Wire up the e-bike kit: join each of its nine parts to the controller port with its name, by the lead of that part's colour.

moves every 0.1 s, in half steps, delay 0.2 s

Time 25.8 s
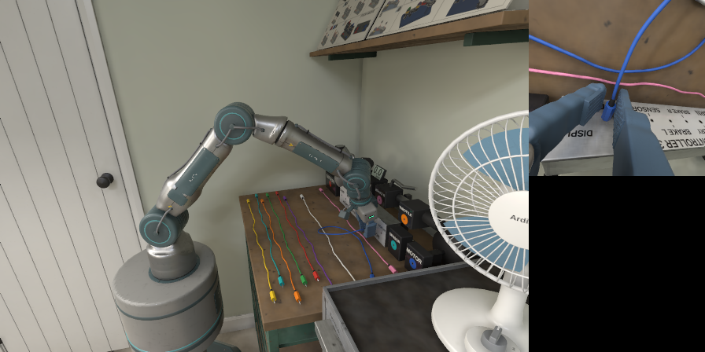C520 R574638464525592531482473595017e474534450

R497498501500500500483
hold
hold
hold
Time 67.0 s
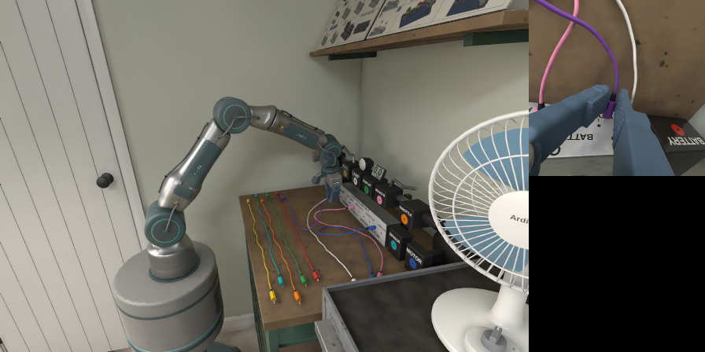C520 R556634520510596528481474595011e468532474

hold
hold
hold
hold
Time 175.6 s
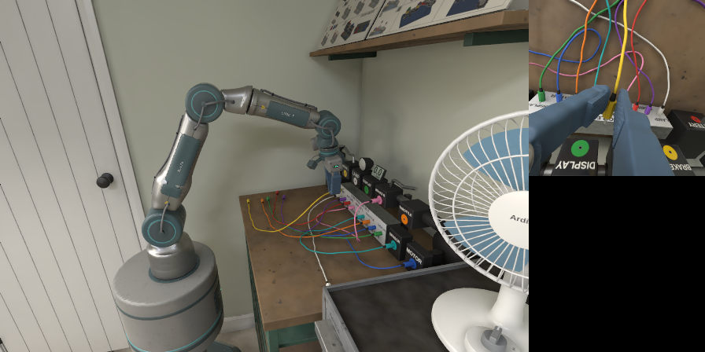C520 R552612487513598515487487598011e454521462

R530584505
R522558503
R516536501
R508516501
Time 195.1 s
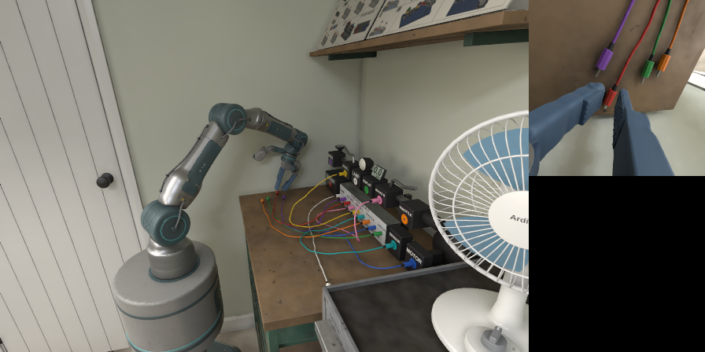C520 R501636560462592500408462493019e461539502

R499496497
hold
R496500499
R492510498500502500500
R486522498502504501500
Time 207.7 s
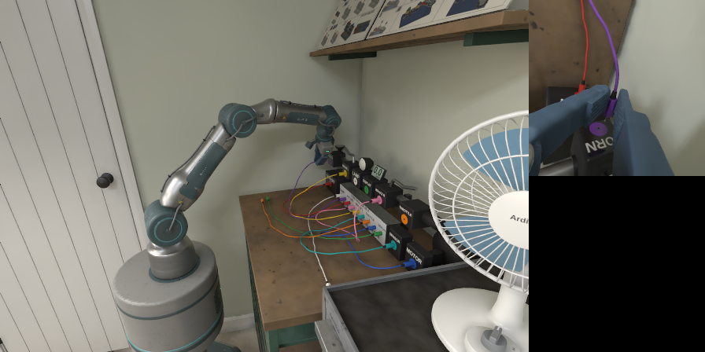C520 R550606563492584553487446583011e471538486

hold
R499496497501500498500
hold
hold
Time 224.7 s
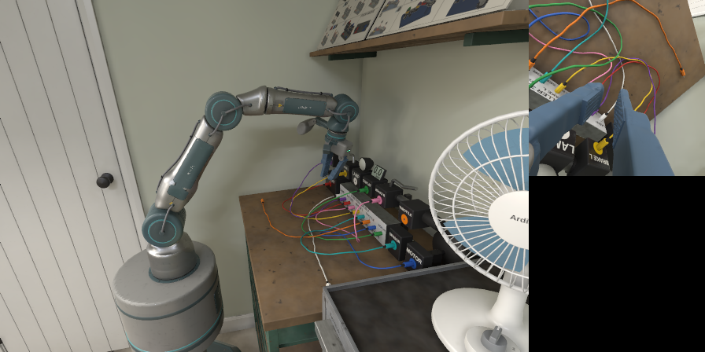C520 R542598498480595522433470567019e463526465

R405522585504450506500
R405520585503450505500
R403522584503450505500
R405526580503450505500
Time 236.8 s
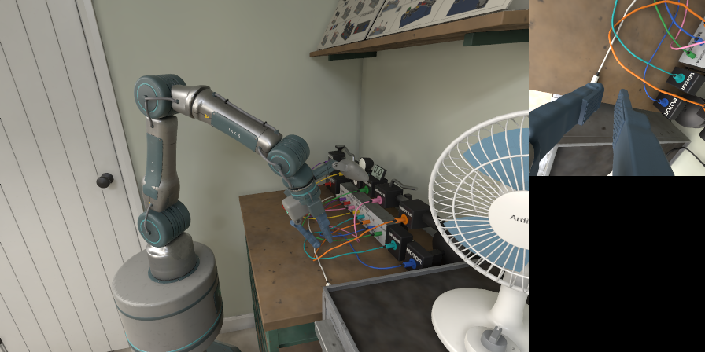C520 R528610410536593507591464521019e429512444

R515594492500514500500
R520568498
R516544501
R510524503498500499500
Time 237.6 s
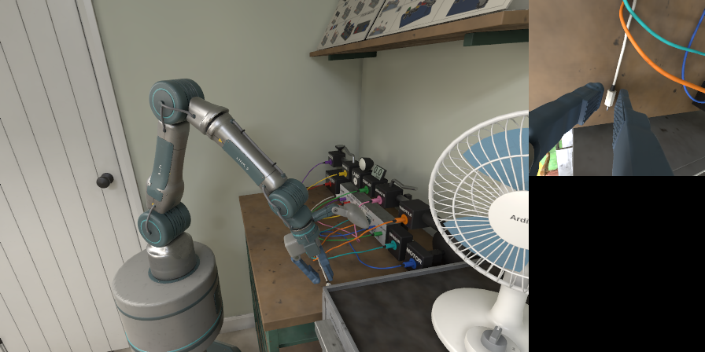C520 R530636407537593499593463503019e439516439

R502506501
R506518500500496500500
R510528501500494500500
R513530500
R510524501500496500495
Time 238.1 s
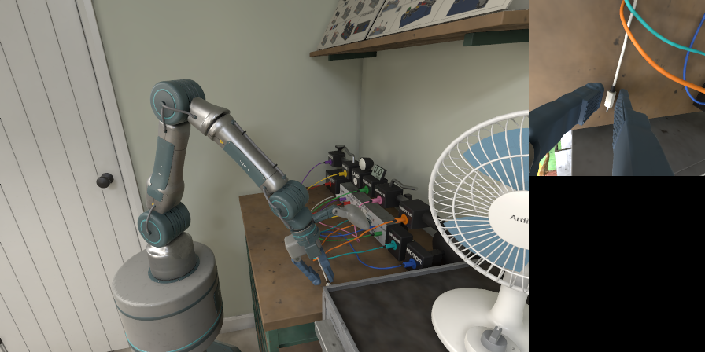C520 R531637407537593500593463504019e441516438

R506516502
R502510501
hold
R502506501499500497495
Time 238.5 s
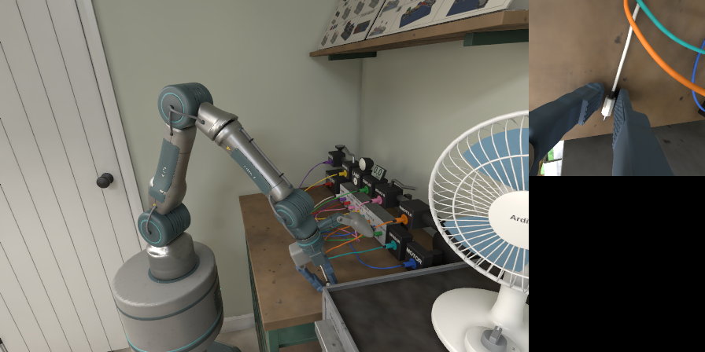C520 R532642407536593501593464506017e445518436

hold
R499504502
hold
R499504502500500500497
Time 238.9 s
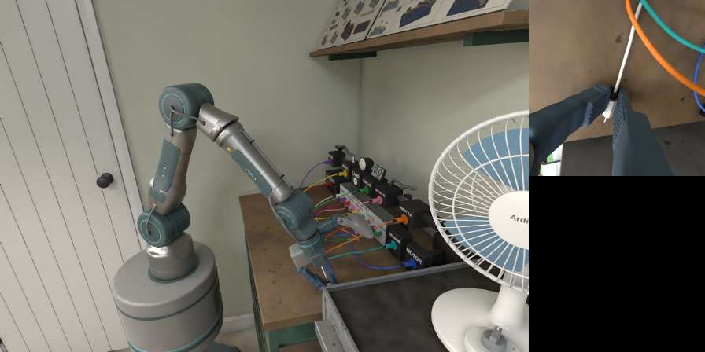C520 R533643406537593501593463507011e446519436

hold
hold
R499486502
R494470506
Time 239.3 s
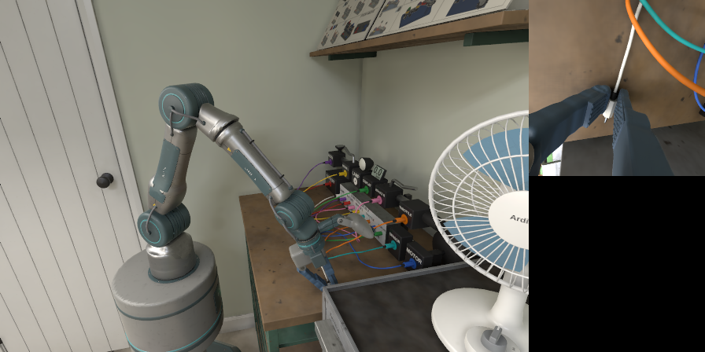C520 R533643406537593501593463507011e446519436

R469456526501498498500
R437458551501496498500
R414468571498494499500
R404480582499492502500
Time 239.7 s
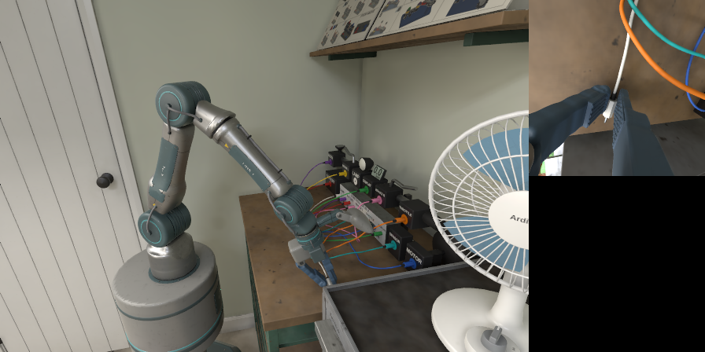C520 R532640407537593501593463507011e441516438

R405484593499488502500
R411482599501486503500
R421476607501484503500
R430470612501482503500
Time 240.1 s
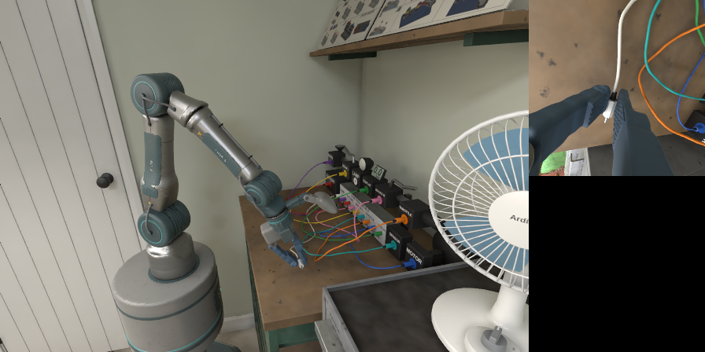C520 R512634425537593503592463513011e422510449

R439466617501478503500
R448464620501476503500
R460458622501474503500
R478448621501472503500
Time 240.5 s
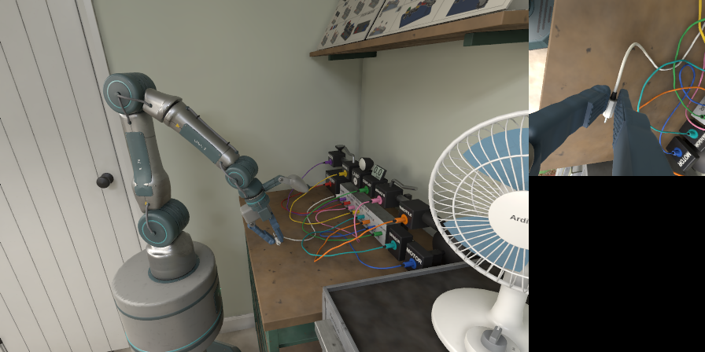C520 R499629445536593506591464522011e401509455

R506434611503468503500
R536424598503464505500
R569424579501458504500
R590430565501452504500
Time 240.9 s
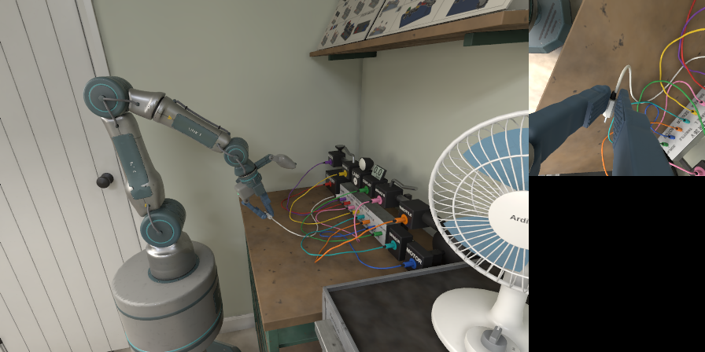C520 R493618472532594512584466542010e391511452

R605446553501442504500
R607462545499436502500
R605478540497432501500
R598486536497432501500
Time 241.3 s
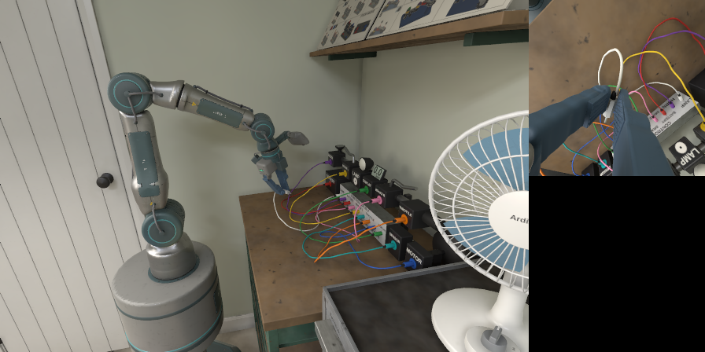C520 R507606484525595520570469564010e409509454

R596492533497432501500
R597496531497434501500
R601500531498436499500
R606506530496440499500
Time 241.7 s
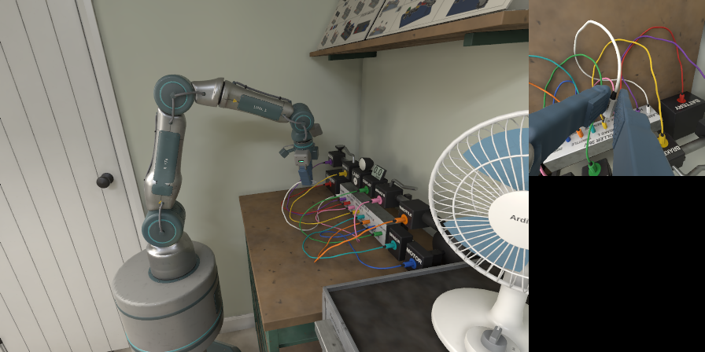C520 R532601494509596527525472592010e436513459

R597516525498460499500
R580526518500482500500
R554526509501496498500
R530522504
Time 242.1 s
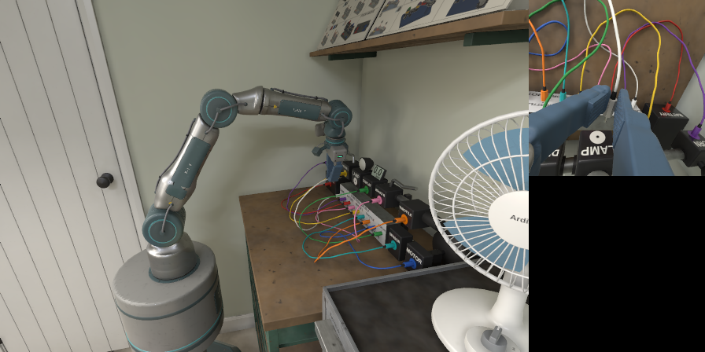C520 R554603500497596526486474596010e463526465

R512512502
hold
hold
hold
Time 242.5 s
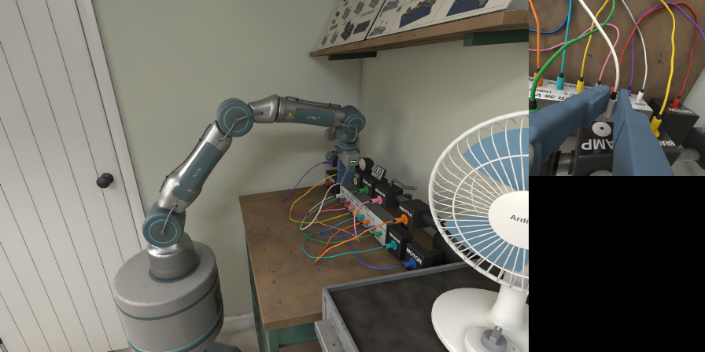C520 R562608501497596526484474595010e471533466

hold
hold
R497498497
hold
hold
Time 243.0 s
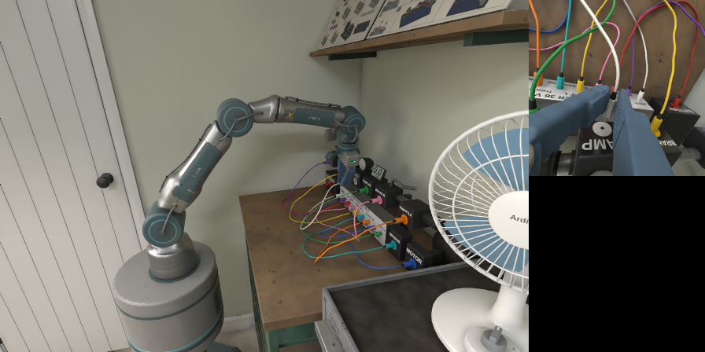C520 R562608501497596526485474595010e471532466

hold
R503496499499498502500
R507496498499496502500
R509498499499496502500
R506498500
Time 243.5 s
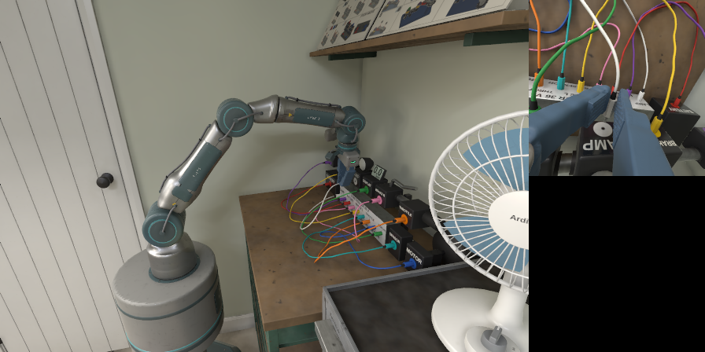C520 R562608501497596526484474595010e472533466

R506498502
R508496502500500500495
R508498502
R508498501
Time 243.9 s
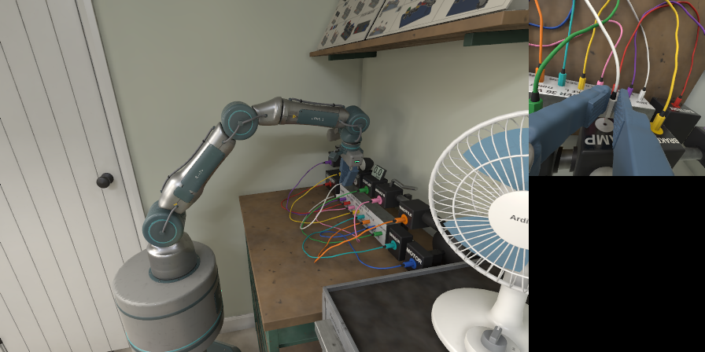C520 R564608501495596526483474595010e474535467

R510498501
R512498502
R512498502
R512498502
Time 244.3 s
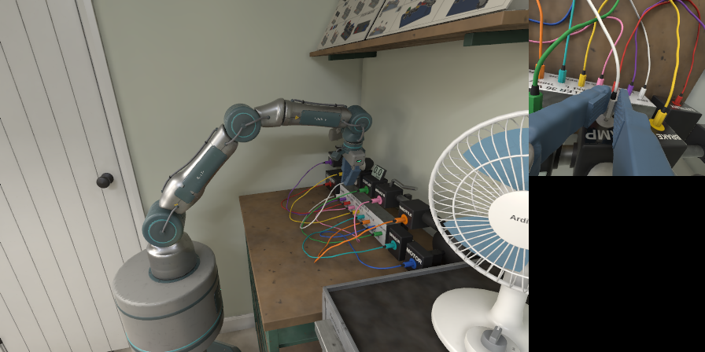C520 R566608502495596526483474595010e476537467

R516498501
R518498502
hold
hold
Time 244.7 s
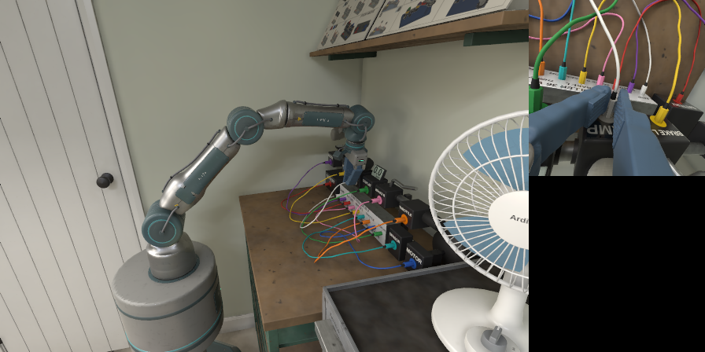C520 R568608502494596526483474595010e479540468

R506498500501500498500
R501498498500500500510
R498498499500500500506
hold
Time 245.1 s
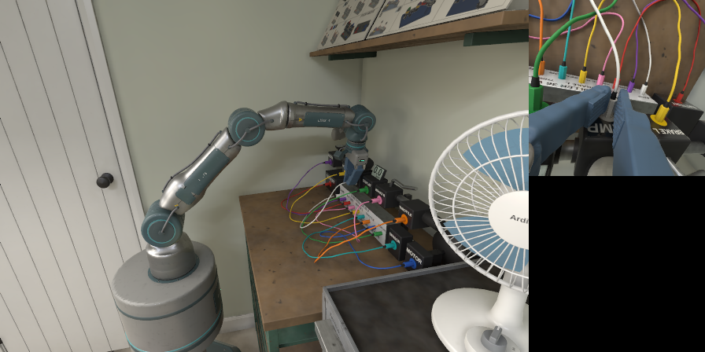C520 R568608502494596526483474595010e480541468

hold
hold
hold
hold
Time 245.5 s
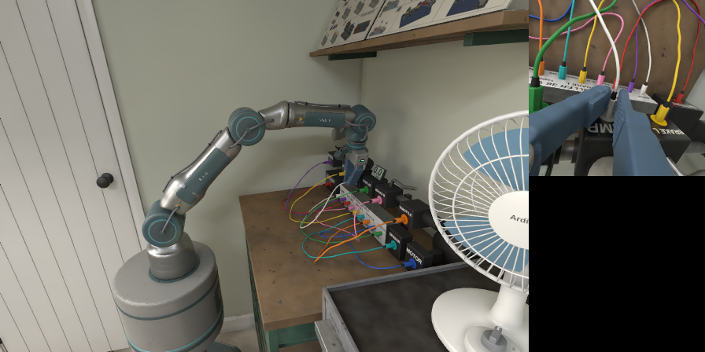C520 R568608502493596526483474595010e479540468

R499498497
hold
R498496499
R498494499
R497482497
R494466492
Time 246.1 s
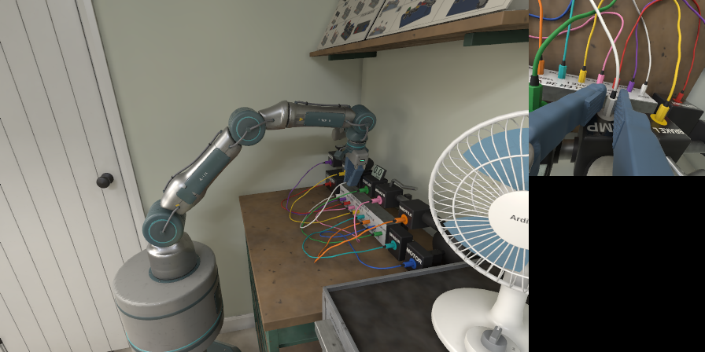C520 R568608502494596526483474595016e479540468

R480446485499500497500
R459436478497502495500
R423442477497502491500
R396460477495502488500
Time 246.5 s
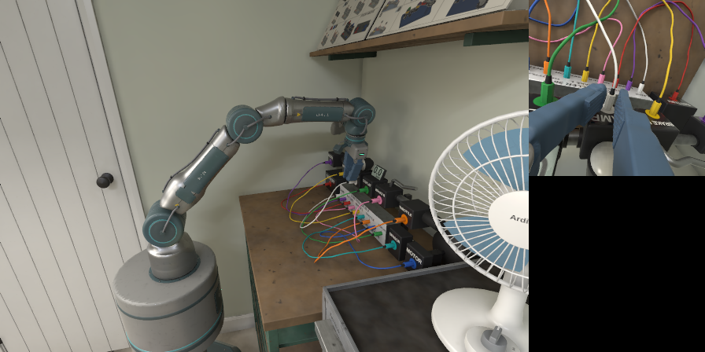C520 R567602501494597525483474595016e477538467

R383474479494502487500
R381480478493504489524
R383482477493504489500
R387482478493502489500
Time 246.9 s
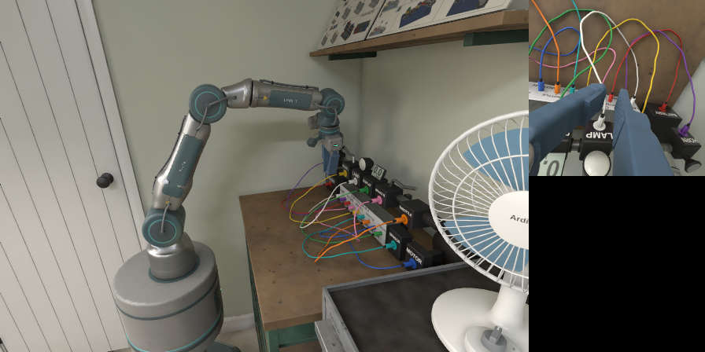C520 R545593495504598522483479596016e453521463

R401484481495502490500
R419488484496502492500
R442490490497500497500
R462492494496500499500
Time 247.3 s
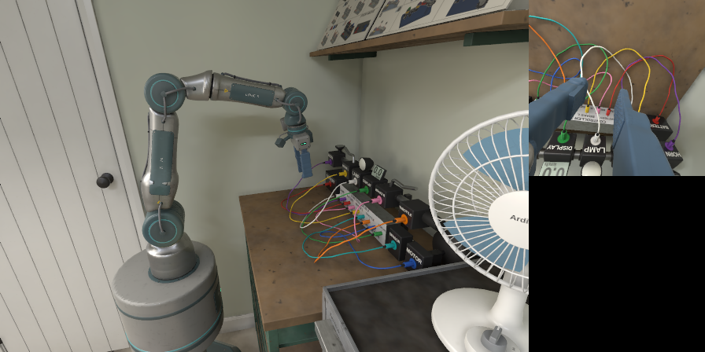C520 R523590491513598518484485597040e426511459

R480496496498500499500
hold
hold
hold
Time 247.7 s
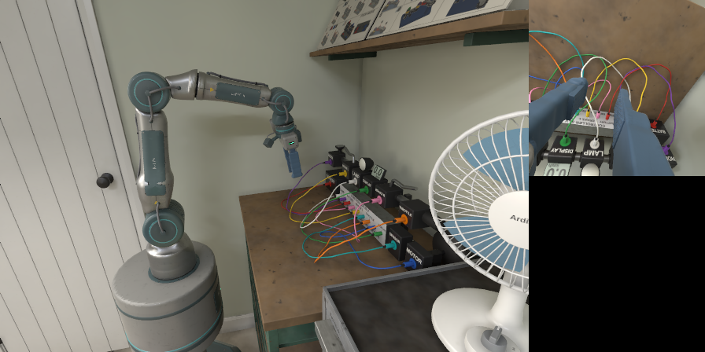C520 R516589490514598516484487598040e416510457

hold
hold
hold
hold
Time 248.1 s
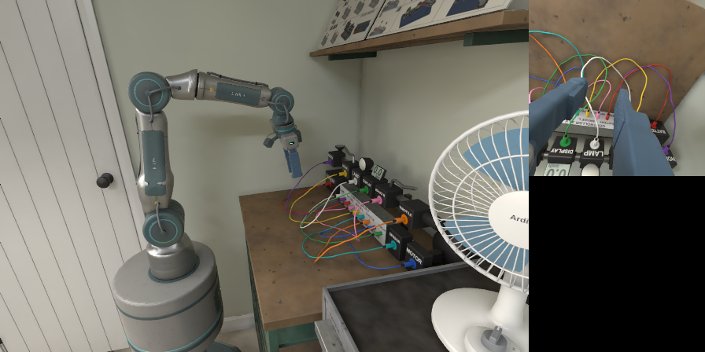C520 R516589490514598516484486598040e416510457

hold
hold
hold
hold
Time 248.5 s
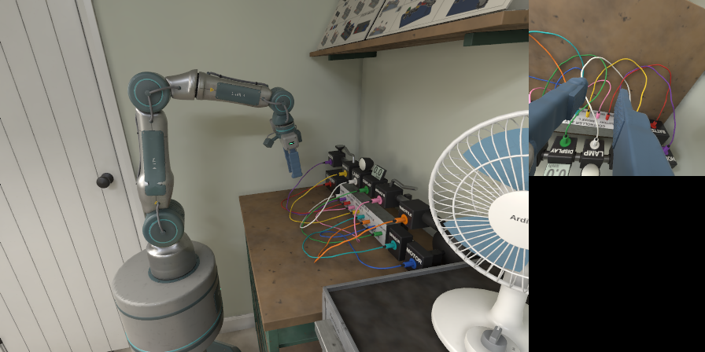C520 R516589490514598516484486598040e417510457

hold
hold
hold
hold
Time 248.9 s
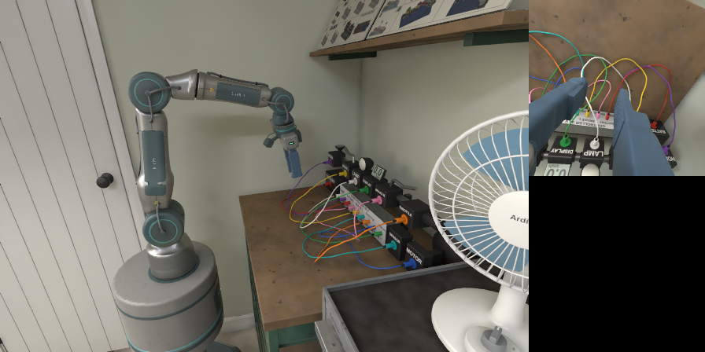C520 R516589490514598516484486598040e417510457

done
